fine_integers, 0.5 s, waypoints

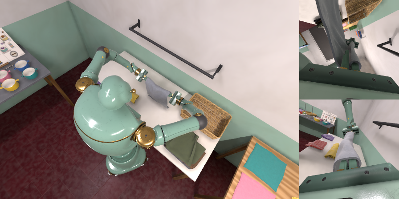R 485 -82 303, 1 99 -13, 81 7 59, 3. L 483 77 299, 1 -99 -13, 82 -7 57, 3. Base. Camera -143 -361 1288, 42 29 -86, 64 -77 6
48456,-8151,30279,-9103,-17753,-15727,327,48307,7703,29867,15484,8206,-7058,324,0,0,0

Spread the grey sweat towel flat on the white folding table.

44871,-8539,26279,-9149,-17744,-15626,145,44723,7315,25867,15524,9038,-7525,80,24,5,-1
